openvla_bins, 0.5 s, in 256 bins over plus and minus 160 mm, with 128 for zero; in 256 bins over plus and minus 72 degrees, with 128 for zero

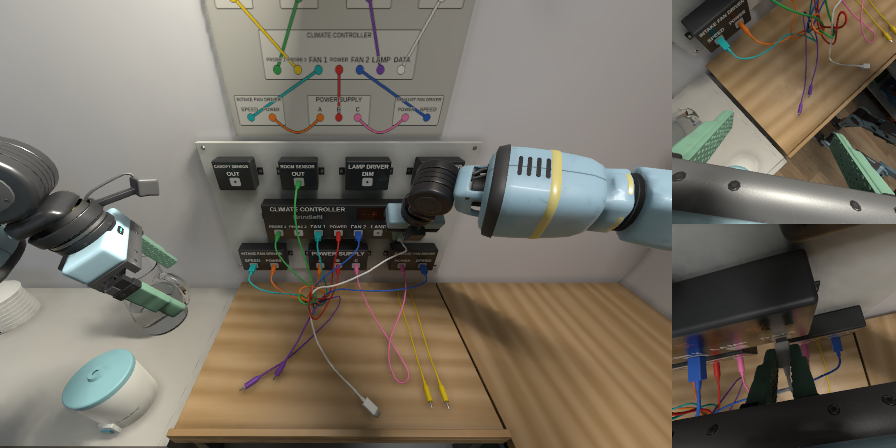R 162 28 561, 0 42 91, 100 1 0, 15. L -268 93 361, 30 65 69, 58 45 -68, 110. Base. Head 0 34. Camera 579, 0 -83 -55

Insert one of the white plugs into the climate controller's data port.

129 125 131 129 128 128 0 128 128 128 128 128 128 255 128 128 128 128 128
